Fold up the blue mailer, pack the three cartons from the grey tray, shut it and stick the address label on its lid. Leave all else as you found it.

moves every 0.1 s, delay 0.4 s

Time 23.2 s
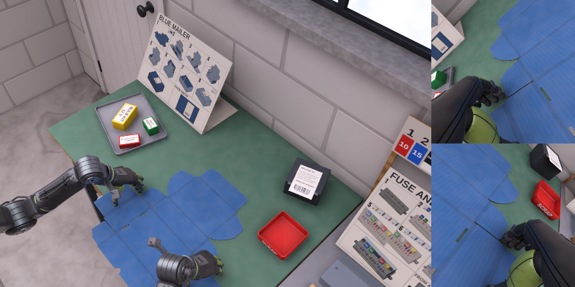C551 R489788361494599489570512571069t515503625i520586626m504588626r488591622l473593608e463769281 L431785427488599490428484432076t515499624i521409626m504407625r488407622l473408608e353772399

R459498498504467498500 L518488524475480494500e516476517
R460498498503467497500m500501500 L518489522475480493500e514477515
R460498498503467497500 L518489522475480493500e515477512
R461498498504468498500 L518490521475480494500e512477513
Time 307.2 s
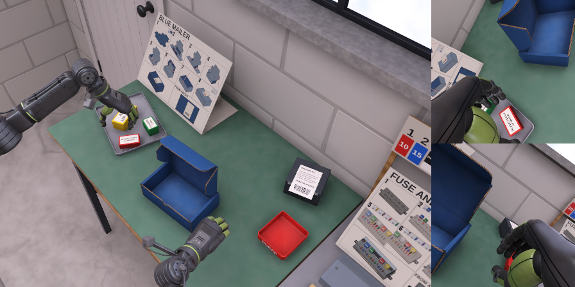C551 R501764381524586544553450568017t516533622i521564624m504566624r487569622l473571609e484741268 L421750473474596496404474487068t515494624i521412625m504412625r488411621l472410609e350718433

R543498472511501489500
R543498472511501489500
R542498472512501489500
R543499471511501489500
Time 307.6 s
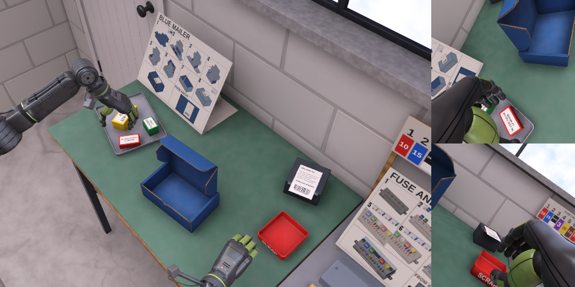C551 R519763370536575556546434559028t515525624i521569625m504569625r487569622l473571609e480742253 L421750473474596496404474487068t515494624i521412625m504412625r488411621l472410609e350718433

R541501472510502490500
R525500482507502494500
R508499494
hold
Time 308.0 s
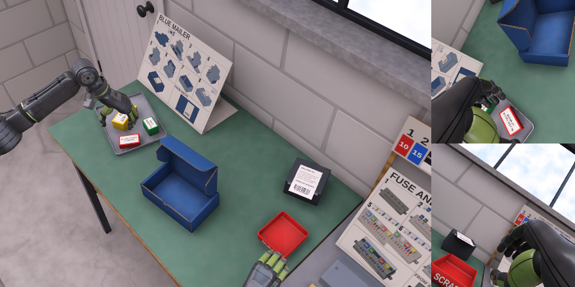C551 R541762357548556568533417545029t515525624i521569625m504569625r487569622l473571609e471755249 L421750472474596496404474487068t515494624i521412625m504412625r488411621l472410609e350718433

hold
hold
hold
R499498500
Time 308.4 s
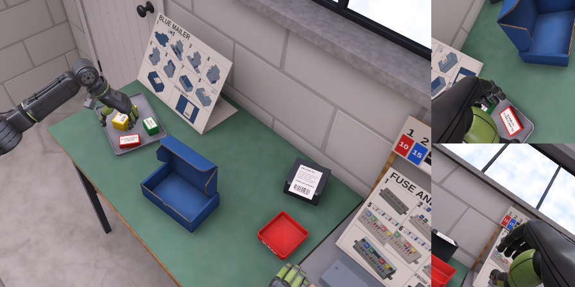C551 R550763351553547571528412538029t515525624i521569625m504569625r487569622l473571609e463766258 L421750473474596496404474487068t515494624i521412625m504412625r488411621l472410609e350718433

R498497500 L498499499
hold
hold
hold
B501500501
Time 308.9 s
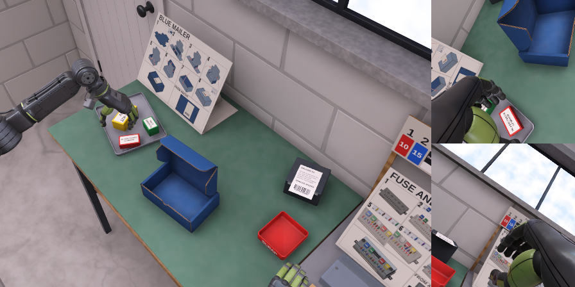C551 R550762351553547571528412537029t515525624i521569625m504569625r487569622l473571609e464766258 L421750473474596496404474487068t515494624i521412625m504412625r488411621l472410609e350718433

B507501506
B519502515
B532503525
B541504533
B546504537
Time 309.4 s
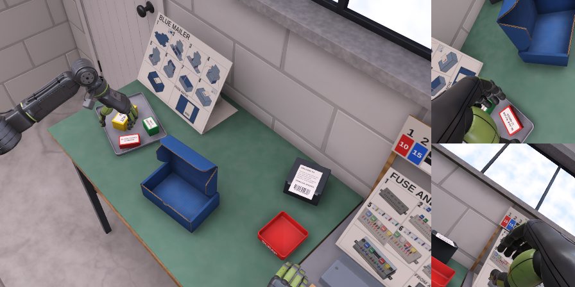C551 R550762351553547571528412537029t515525624i521569625m504569625r487569622l473571609e464766258 L421750472474596496404474487068t515494624i521412625m504412625r488411621l472410609e350718434

B545504536
B540504532
B530503524
B517502514
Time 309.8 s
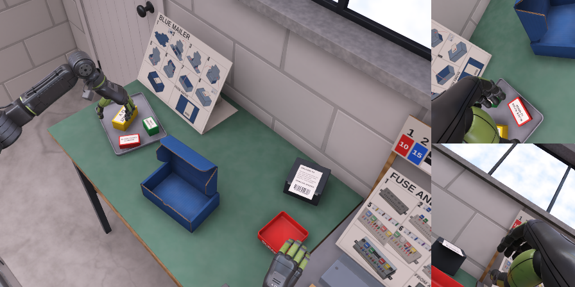C551 R554761372548547574525411539029t515525624i521569625m504569625r487569622l473571609e475765274 L417750484474597495405474481068t515494624i521412625m504412625r488411621l472410609e350718441

hold
hold
hold
hold
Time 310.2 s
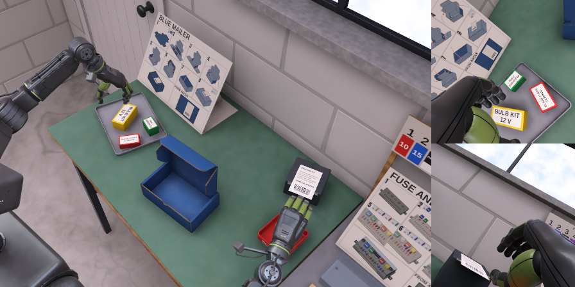C551 R559762402541547578522412542029t515525624i521569625m504569625r487569622l473571609e489766296 L413751501474596492408473472068t515494624i521412625m504412625r488411621l472410609e348718452

hold
hold
hold
L498497498
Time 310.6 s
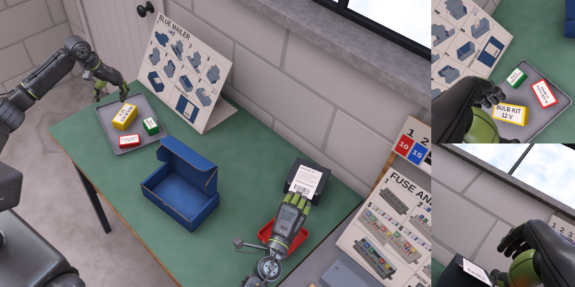C551 R558761405540546579521411541029t515525624i521569625m504569625r487569622l473571609e490766298 L410749502475597492408474471068t515494624i521412625m504412625r488411621l472410609e347718452

hold
hold
L517509498513498501500t500494500i500506500m500505500r500505500l500504500
L536519496525496502500l500504500
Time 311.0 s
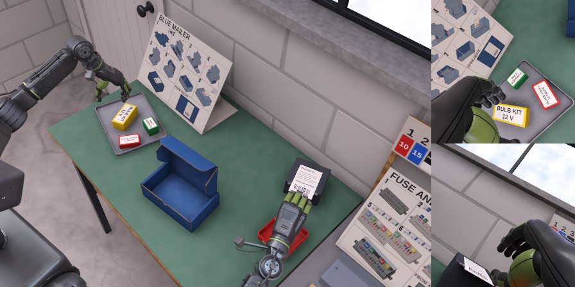C551 R559762406540547579521412542029t515525624i521569625m504569625r487569622l473571609e490766299 L411750503475596492408474471068t515494624i521412625m504412625r488411621l472410609e348718453

L544523493530495501500i500506500m500505500r500505500l500503500
L544522494531495500500t500496500m500501500r500504500l500502499
L543523494531495501500t501486499i500508500m500504499l499500498
L541525495529496501500t500495500i500503500m500502500l499499498
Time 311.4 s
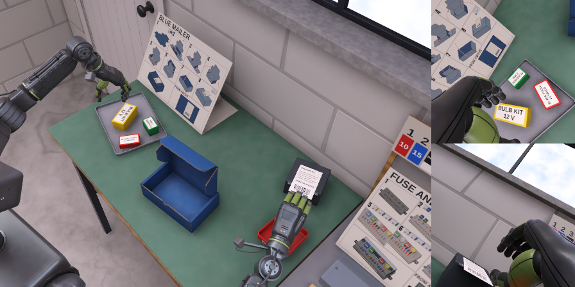C551 R559762406540547579521412542029t515525624i521569625m504569625r487569622l473571609e490765299 L411750503475597494408474470068t515494624i521412625m504412625r488411621l472410609e348719452

L529532496521497500500t500502500i500499500l499499499
L515537498512498500500l499498499
L504525500
L500509500
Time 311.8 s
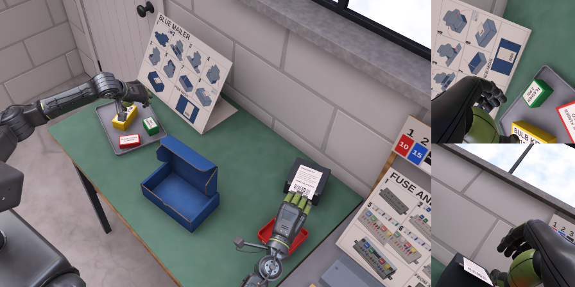C551 R559762406540547579521412542029t515525624i521569625m504569625r487569622l473571609e490766299 L430760503471589534412488455055t515488624i521419625m504417625r488418621l474418611e354727451

hold
hold
hold
hold
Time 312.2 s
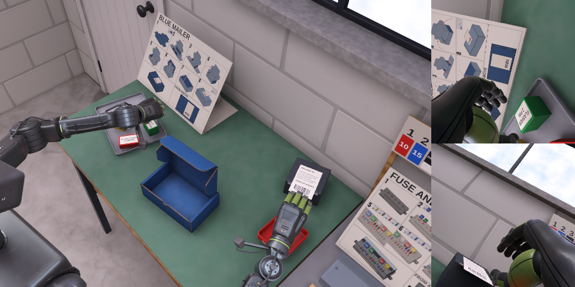C551 R559762406540547579521412542029t515525624i521569625m504569625r487569622l473571609e490766299 L441774503467577555414500450053t515487624i521419625m504419625r488419621l472416609e360736447

L498498501
R498499500
L498498501
hold
hold
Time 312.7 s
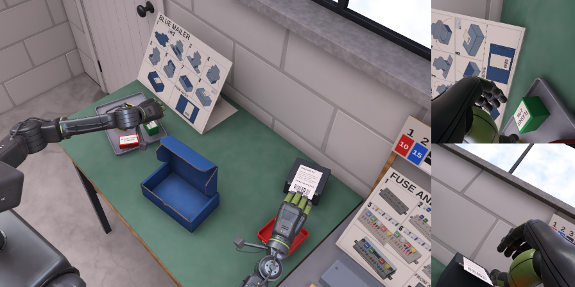C551 R559762406540547579521412542029t515525624i521569625m504569625r487569622l473571609e490766299 L441774503468577555414500450054t515487624i521419625m504419625r488419621l472416609e360736447

hold
L498510501t500496500i500502500m500501500r500501500l500502500
L497521502500501500500t500492499i500504500m500502499
L497526501t500497500i500501500m500501500e500508497
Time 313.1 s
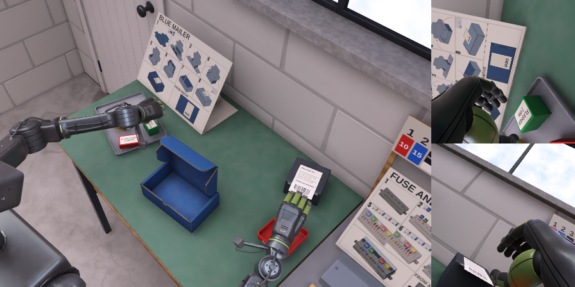C551 R559762406540547579521412542029t515525624i521569625m504569625r487569622l473571609e490766299 L441774504468577555414500450054t515487624i521419625m504419625r488419621l472416609e360736447

L498523500t500502500m500501500r500501500e501506497
L499513500i500499500
hold
Lt500501500
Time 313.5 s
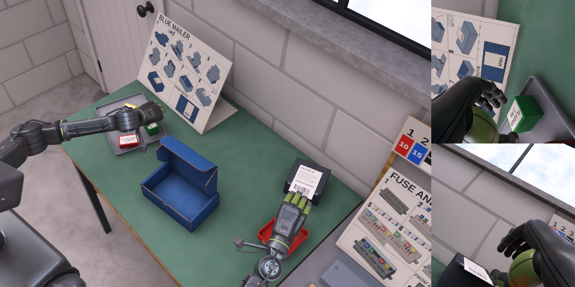C551 R559762406540547579521412542029t515525624i521569625m504569625r487569622l473571609e490766299 L440780504468577556413500450047t515483624i521421625m504420625r488419621l472418609e360737447

Lt500494500i500506500m500506500r500506500l500507500
Lt500488500i500512500m500512500r500512500l500513500
Lt500488500i500512500m500512500r500512500
Lt500498500i500501500m500501500r500505500l500504500
Lt501494499i500500499
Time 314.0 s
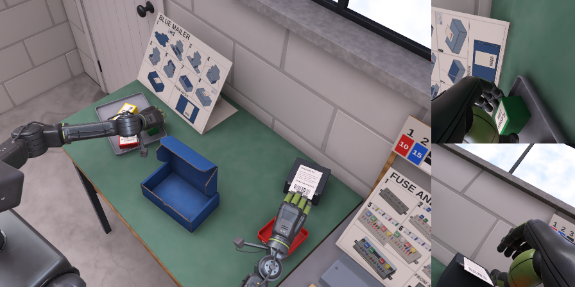C551 R559762406540547579521412542029t515525624i521569625m504569625r487569622l473571609e490766299 L440785504468577556413500450050t515486624i521420625m504420625r488420622l472418609e360739446

Lt501489498i500502499m500499499
Lt501489498i500504499m500502499
Lt500489498i500508499m500506499r500502500l500502500
Lr500503500
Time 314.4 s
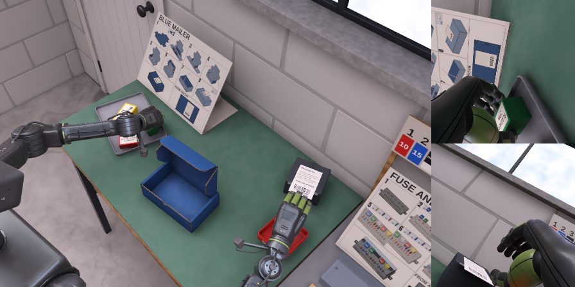C551 R559762406540547579521412542029t515525624i521569625m504569625r487569622l473571609e490766299 L440785504468577556413500450037t515480625i521429626m504429626r488432622l472430609e360739446

hold
Ll500501500
L499496499t501489498
L499477499
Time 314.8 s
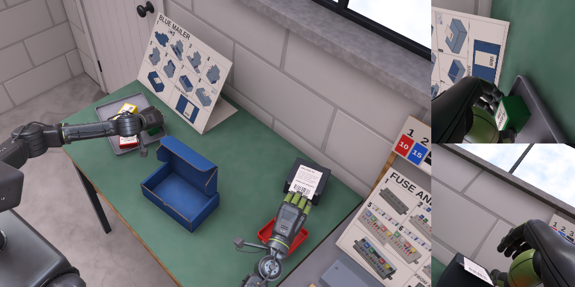C551 R559762406540547579521412542029t515525624i521569625m504569625r487569622l473571609e490766299 L440785504468577556413500450035t515477624i521427625m504427625r488431622l472429609e360739446

L498457497501501500500
L496454489501506500500
L493465478500513500500
L489479465500521500500
L487491454500528500500
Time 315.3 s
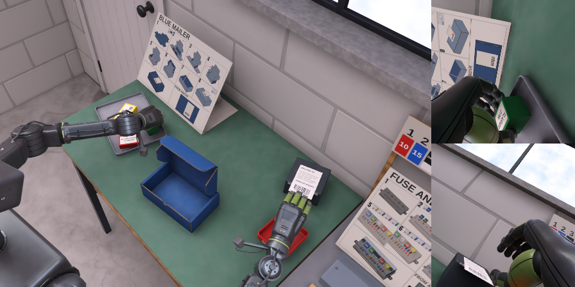C551 R559762406540547579521412542029t515525624i521569625m504569625r487569622l473571609e490766299 L440782504468577556413500450035t515478624i521428625m504428626r488433622l472431609e360738446

L485498447500532500500e452493499
L485499446500533500500
L485500446499533501500
L486500447499533501500
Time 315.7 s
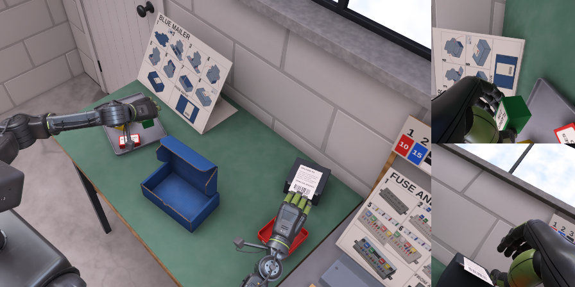C551 R559762406540547579521412542029t515525624i521569625m504569625r487569622l473571609e490766299 L439766496479576561406500467035t516478624i521428625m504428626r488433622l472431609e350733449

L490500449499531500500
L496500451499528500500
L505499454499523500500
L513499457499518500500
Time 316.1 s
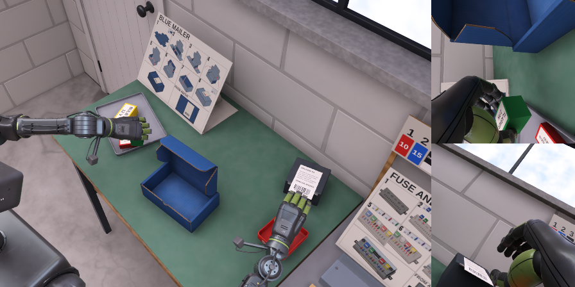C551 R558762406540547579521412542029t515525624i521569625m504569625r487569622l473571609e490766299 L434766474509576564401500514035t516478624i521428625m504428626r488433622l472431609e330729448

L523500460500513500500
L530500464500509500500
R500499499 L537499466e546512506
L541499469t499489498i499507499e551512504
